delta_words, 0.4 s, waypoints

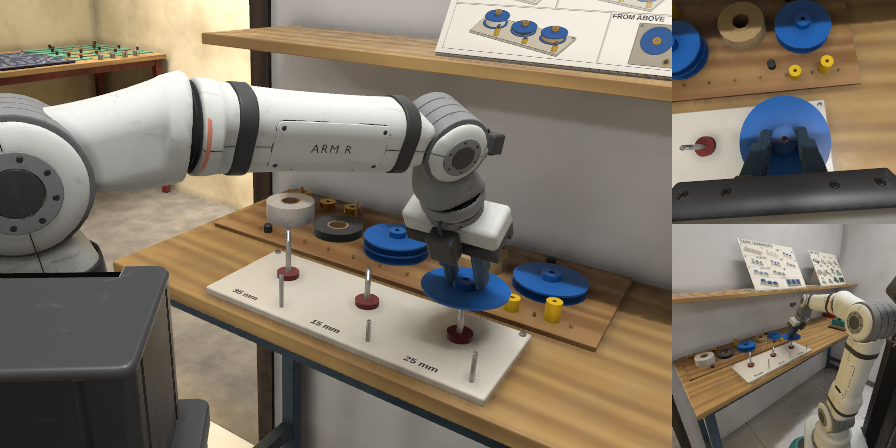R 171 342 678, 29 87 41, 82 0 -57, 29. Base. Camera 438, 1 38 92, 100 -3 0

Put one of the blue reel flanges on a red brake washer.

R down 7 close 11 B500500500
